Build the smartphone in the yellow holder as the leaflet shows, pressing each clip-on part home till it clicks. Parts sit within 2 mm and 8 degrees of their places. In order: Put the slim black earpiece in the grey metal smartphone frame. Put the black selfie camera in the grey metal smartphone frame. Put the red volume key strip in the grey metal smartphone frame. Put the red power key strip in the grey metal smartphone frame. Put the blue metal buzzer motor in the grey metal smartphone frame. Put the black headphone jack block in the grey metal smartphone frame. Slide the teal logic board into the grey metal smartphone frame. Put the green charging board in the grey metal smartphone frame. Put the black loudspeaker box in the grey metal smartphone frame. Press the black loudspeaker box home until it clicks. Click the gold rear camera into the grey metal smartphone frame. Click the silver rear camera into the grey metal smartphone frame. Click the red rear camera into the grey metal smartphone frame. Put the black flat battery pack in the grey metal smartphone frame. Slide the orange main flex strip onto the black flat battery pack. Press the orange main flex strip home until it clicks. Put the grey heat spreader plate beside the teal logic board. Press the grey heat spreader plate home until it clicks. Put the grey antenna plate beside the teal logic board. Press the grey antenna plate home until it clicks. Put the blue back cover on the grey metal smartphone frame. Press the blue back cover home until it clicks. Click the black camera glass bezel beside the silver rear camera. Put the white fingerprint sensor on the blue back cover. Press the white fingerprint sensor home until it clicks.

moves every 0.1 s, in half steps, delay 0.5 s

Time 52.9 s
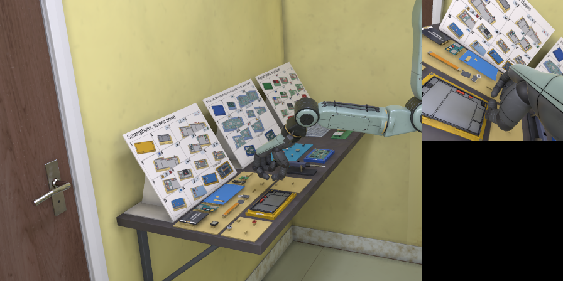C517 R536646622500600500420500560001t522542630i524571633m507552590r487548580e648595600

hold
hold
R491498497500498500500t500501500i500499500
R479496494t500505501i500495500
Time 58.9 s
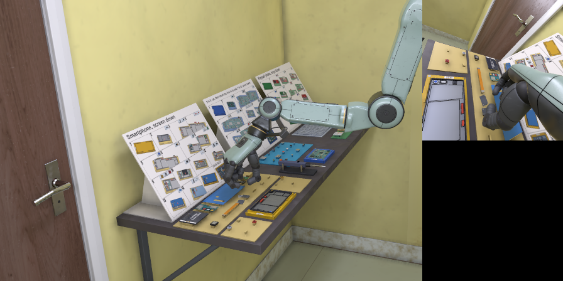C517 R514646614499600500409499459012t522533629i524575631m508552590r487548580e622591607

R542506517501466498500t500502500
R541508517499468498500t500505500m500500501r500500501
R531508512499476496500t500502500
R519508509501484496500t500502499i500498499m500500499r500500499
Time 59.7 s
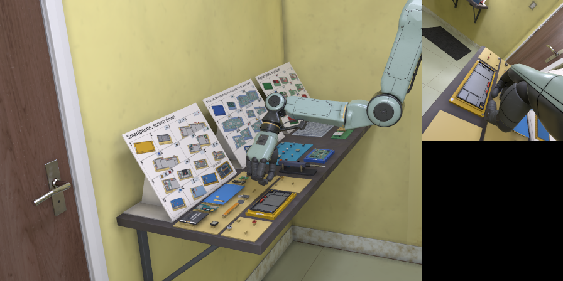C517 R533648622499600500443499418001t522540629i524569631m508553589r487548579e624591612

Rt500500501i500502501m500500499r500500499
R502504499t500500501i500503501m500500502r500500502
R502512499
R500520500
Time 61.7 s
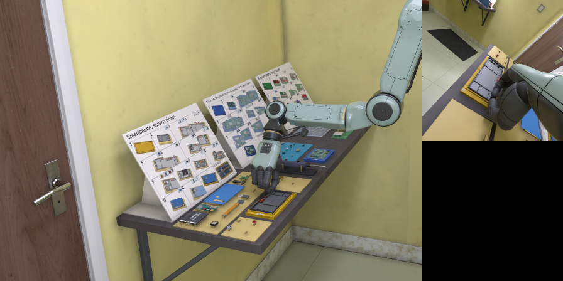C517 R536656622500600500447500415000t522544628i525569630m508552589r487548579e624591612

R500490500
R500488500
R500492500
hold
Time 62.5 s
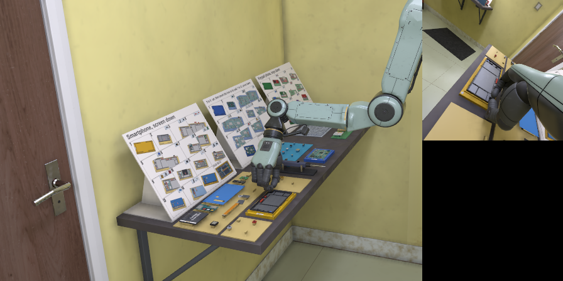C517 R536653622500600500445500417000t522544629i524569630m508552589r487548579e625591612

R500474500
R500478500
R500484500
hold
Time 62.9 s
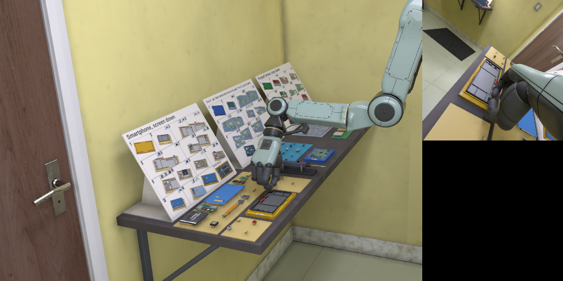C517 R536652622500600500445500417000t522544629i524569630m508552589r487548579e625591612

hold
R500500500
hold
hold
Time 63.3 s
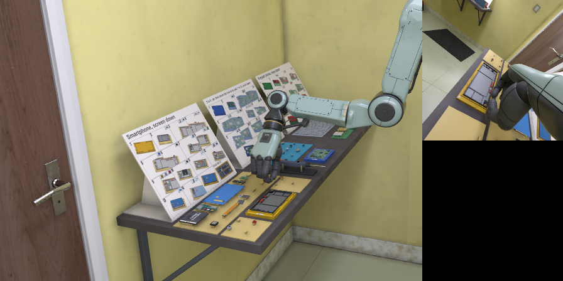C517 R536646622500600500445500417000t522544629i524569630m508552589r487548579e625591612

Rt500496505i498506507
Rt500482516i496523518
Rt499462520i495543518
Rt496453512i496542509
Rt500465502i500525500
Rt499484498
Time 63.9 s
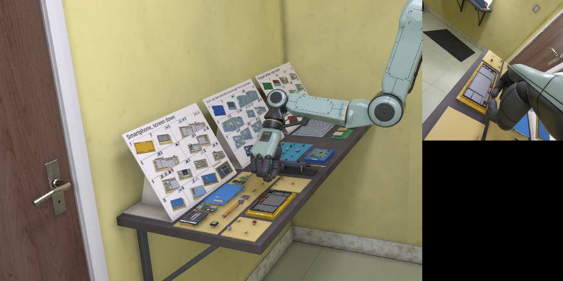C517 R536646622500600500445500417000t522543629i524569631m508552589r487548579e625591612

Rt500493498i501507498
Ri500505499
hold
R498498499500502500500t500507501i500492501
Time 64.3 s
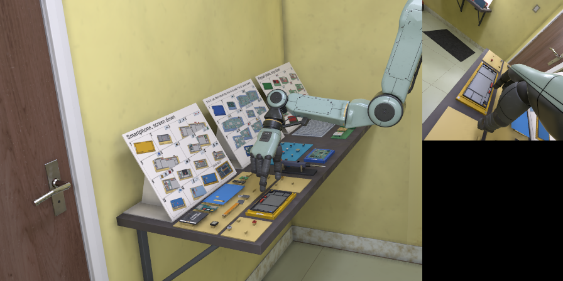C517 R536646622500600500445500417067t520499650i518616650m508552589r487548579e625591612

R489496497500508500500t500511501i500488501
R479494492500516500500t500512501i500488501
R467494487500526500500t499511500i500490500
R460496485500532500500t499510500i500490500
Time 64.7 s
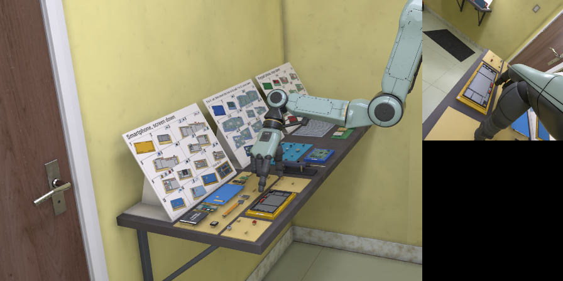C517 R536646622500600500445500417082t520487647i519625648m508552589r487548579e625591612

R458496483500534500500t500511500i500490500
R458496483501534502500t500511500i500490500
R458498483501534502500t500511500i500489500
R456498484501536502500t500510500i500489500
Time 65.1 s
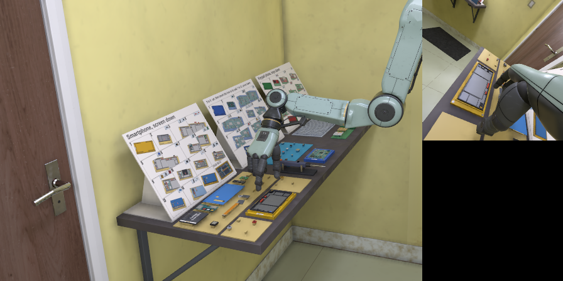C517 R532645621500600500437500422063t520500649i519611650m508552589r487548579e625591611

R455498482501536502500t500510500i500490500
R457500482501534502500t500508500i500495500
R456500484501534502500t500502500i500497500
R456498484501534502500t500502500
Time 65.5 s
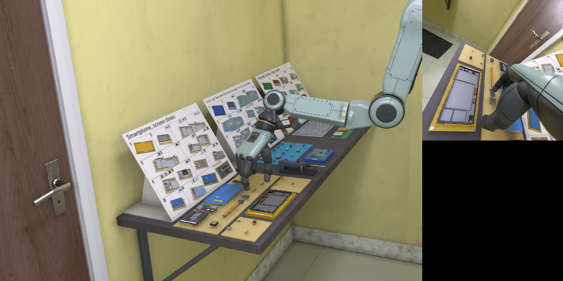C517 R523644617501600500420500441042t519513649i520598650m508552589r487548579e624591609

R456500484501536502500i500496500
R458502483502536501500t500499500i499500500
R458500483502534501500t500501500i500499500
R455500482501534502500i500501500
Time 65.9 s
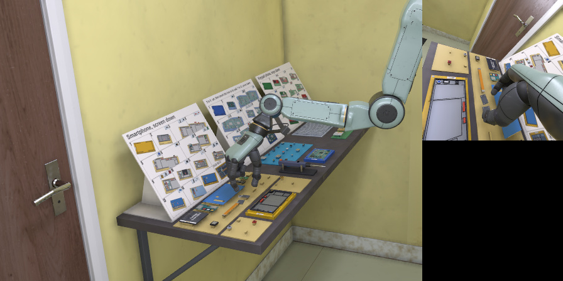C517 R513644614501600500407501464026t519525649i520587650m508552589r487548579e622591607

R455502482501534502500
R458502483500534500500
R458502483500536500500
R458502483502534501500
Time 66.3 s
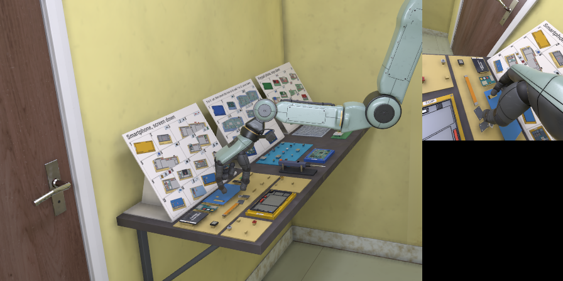C517 R504644610501600500400501490025t519525649i519586650m508552589r487548579e618590605

R458504483502532501500
R462504484501530502500
R471506488501524502500
R481506493500514500500
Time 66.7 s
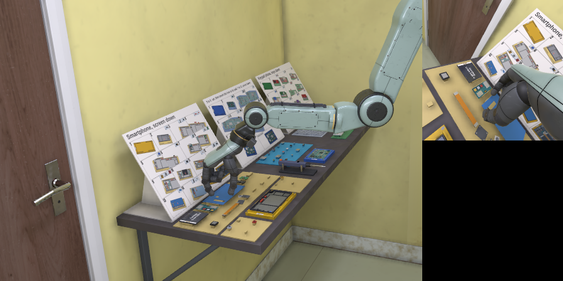C517 R494645607501600499401501517024t519526649i520586650m508552589r487548579e611588602

R493502496500506500500
hold
hold
hold
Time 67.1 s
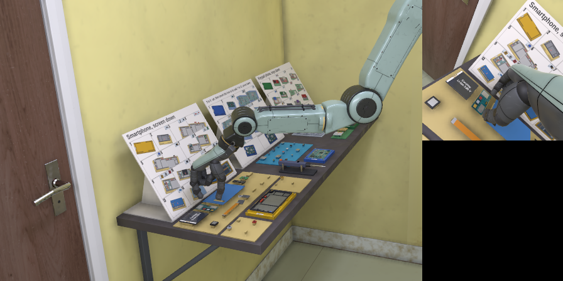C517 R485646603500600500408500540024t519526649i520586650m508552589r487548579e601583599

R499512502
R499522502
R501520502
R500512500
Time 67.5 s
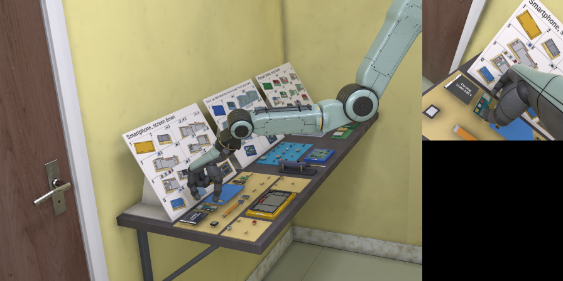C517 R483646602500600500410500544024t519526649i520586650m508552589r487548579e598582597

R500508500
R500506500
R500504500
R500502500
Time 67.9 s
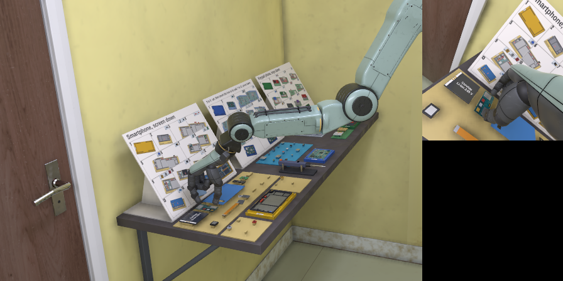C517 R483649603501600500410500544024t519526649i520586650m508552589r487548579e598581597

hold
Rt500504500i500497500
Rt500505500i500495500
Rt500505500
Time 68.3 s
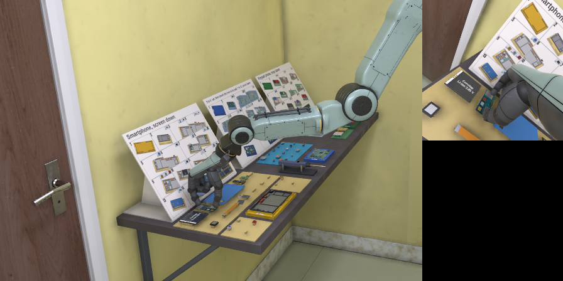C517 R483651603500600500410500544024t519526649i520586650m508552589r487548579e597581597

Rt500501500i500499500
Rt501506499i501494499m500500499r500500499
Rt501511498i502489498m500500496r500500496
Rt501514497i502487497
Rm500500496r500500496
Rm500500496r500500497
Rm500500496r500500497
Rm500500496r500501497
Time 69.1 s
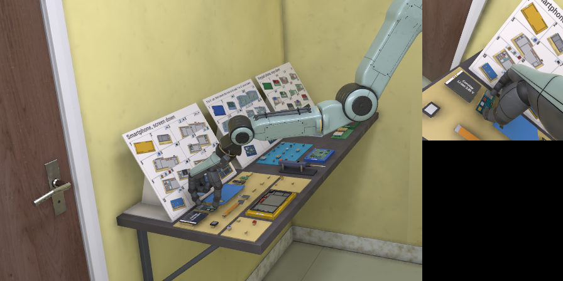C517 R483651603500600500410500544021t519528649i520585650m508552588r487548579e597581597

hold
Rm500500496r500501497
R502498499
R506492498m500501497r500501497
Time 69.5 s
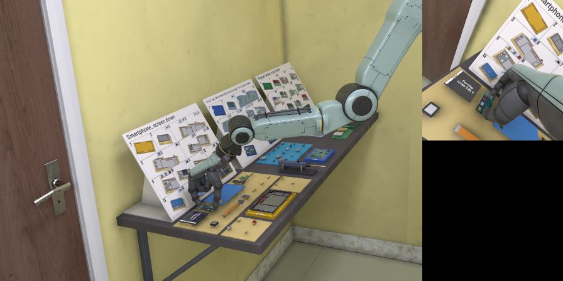C517 R483651603500600500410500544021t519528649i520585650m508552583r487548574e598581597

R520488496
R539488492502500499500
R563490487m500501500r500501499
R579492485
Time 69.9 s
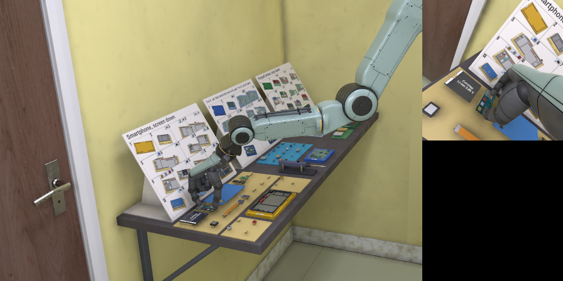C517 R483651603500600500410500544021t519528649i520585650m508552578r487550570e598581597

R591496483
R595498482
R592500481
R586500481500502500500
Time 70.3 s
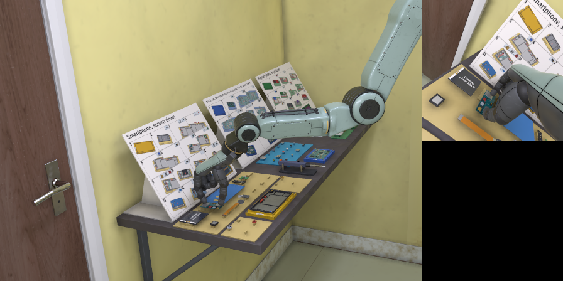C517 R490649601500600501410500544022t519528649i520585650m508553576r487551568e603584597

R575500486
R561502488
R545502491
R531504493
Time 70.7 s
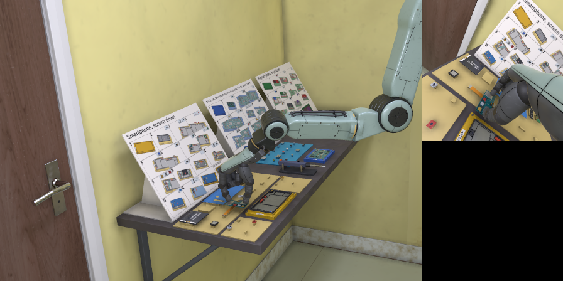C517 R509648598500600501410499544022t519528649i520585650m508554576r487551567e622591597

R518504497
hold
R500500500499500498500
hold
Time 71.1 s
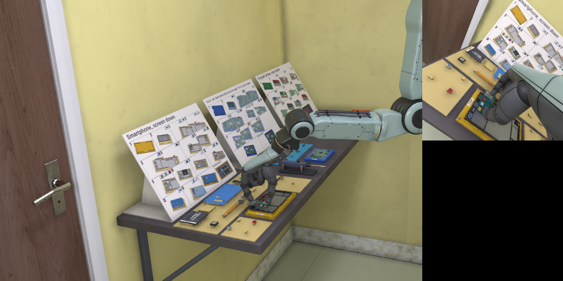C517 R526648594499600501411499545022t519528649i520585650m508554576r487551567e640595598

hold
R502506499
R502512499498500501500
R501512502496500501500
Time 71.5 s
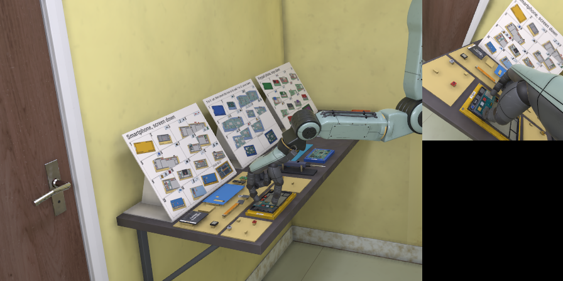C517 R528648594500600501411499545022t519528649i520585650m508554576r487551567e642595599

R501508502496500501500
R500506500
R500504500
R500502500
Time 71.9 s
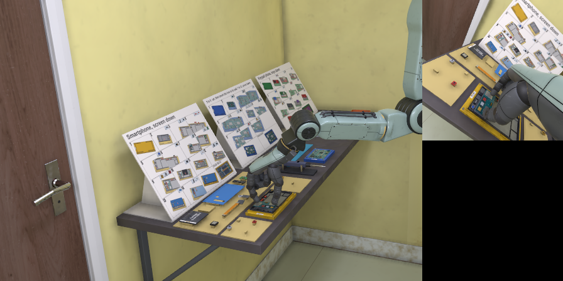C517 R528649594500600501411500545022t519528649i520585650m508554576r487551567e642595598

hold
hold
Rt501512497i501488497m500500501r500500501
Rt501507498i501493498m500499505r500498505
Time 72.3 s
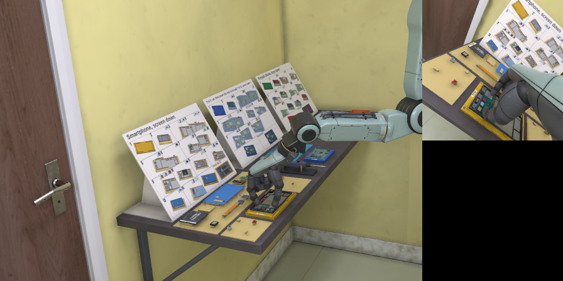C517 R528651594500600499411500545022t519528649i520585650m508554576r487551567e643595599

Rt500501499i500499499m500499510r500497508
Rt500499500i500501500m500501509r500499506
Rm500500507r500499507
Ri499500500m500499504r500500505
Ri499500500m500500502
Rm500500501
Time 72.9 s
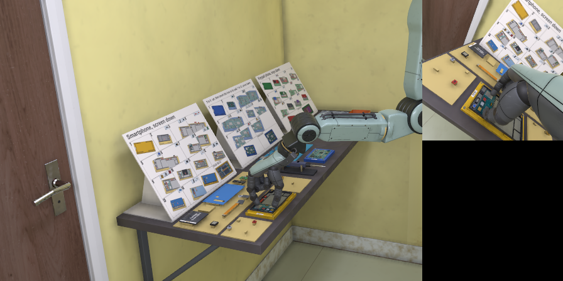C517 R528651594499600499411500545022t519528649i520585650m508554578r487551569e643595599

hold
R500494500
R500482500
R500474500
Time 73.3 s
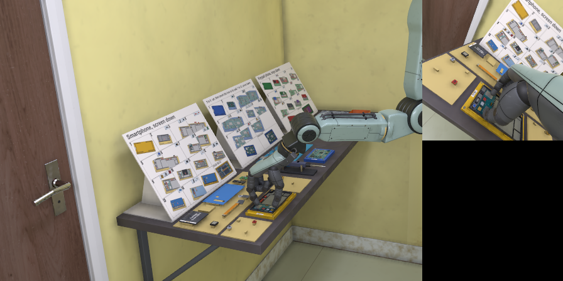C517 R528651594499600499411500545022t519527649i520585650m508553588r487548578e643595599

R500476500
R500484500
hold
hold
hold
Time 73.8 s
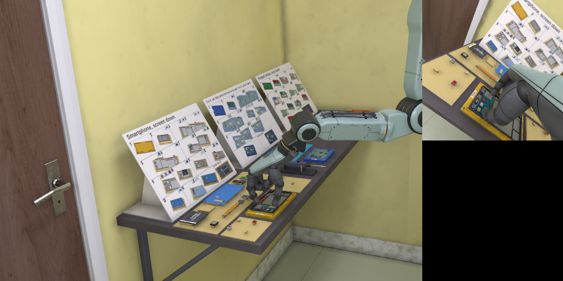C517 R528648594499600499411500545023t519527649i520586650m508553589r487549579e643595599

Rt500499500i500502500
Rt500491502i499511502
Rt500477502i500524502
Rt500467500i500532499
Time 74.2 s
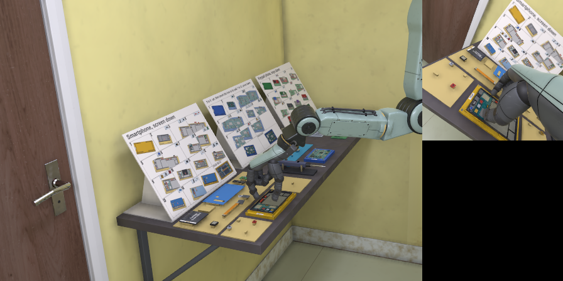C517 R528646594500600499411500545023t519527649i520586650m508553589r487549579e642595599

Rt500471496i501526496
Rt500483497
hold
hold
hold
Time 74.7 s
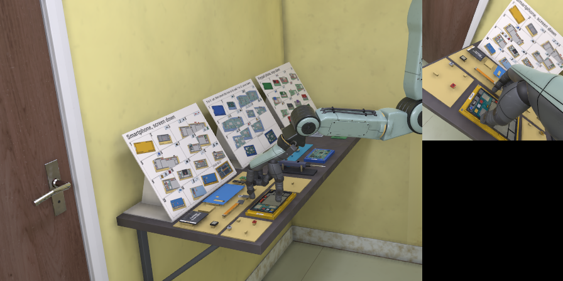C517 R528646594500600499411500545049t519510651i519605652m508553589r487549579e642595599

Rt500502501i499501500
R498500509t500508501i499498500
R497500518t500512501i500494500
R495500531500502500500t500512500i500491500
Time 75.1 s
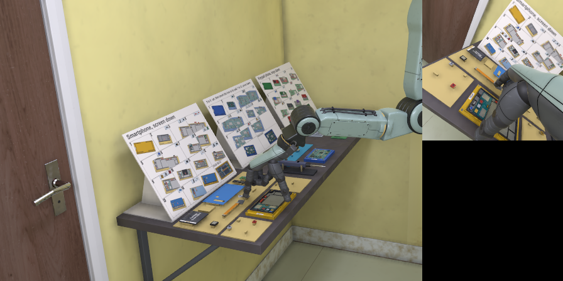C517 R528646594500600499411500545080t519488648i520620650m508553589r487549579e642595599

R492502544t500511500i500490500
R490502559500504500500t500510500i500490500
R488502570t500509498i500490498
R486504579501504502500t500510492i500490492
R486504586502506501500t501511484i501491487
